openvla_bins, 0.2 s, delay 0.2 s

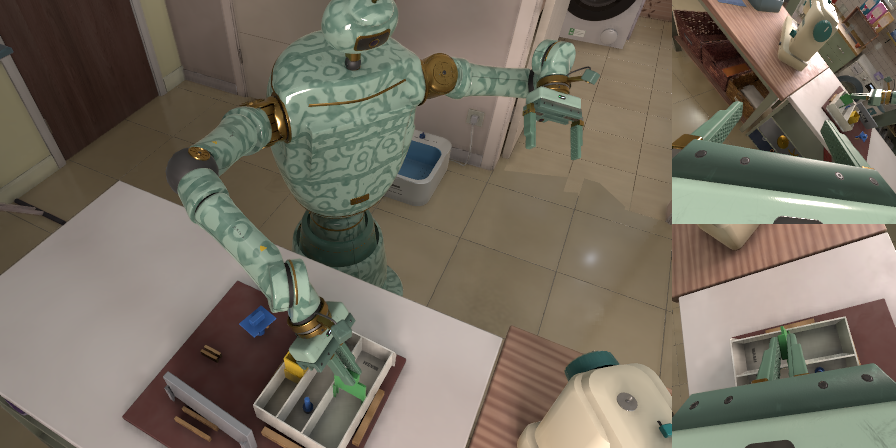R 25 257 854, 49 78 39, -51 62 -59, 11. L 462 -161 1056, -9 98 -20, -93 -15 -32, 110. Base. Camera 921, -2 -69 -72

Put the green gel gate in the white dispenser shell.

128 137 137 128 128 128 0 128 128 128 128 128 128 255 128 128 128
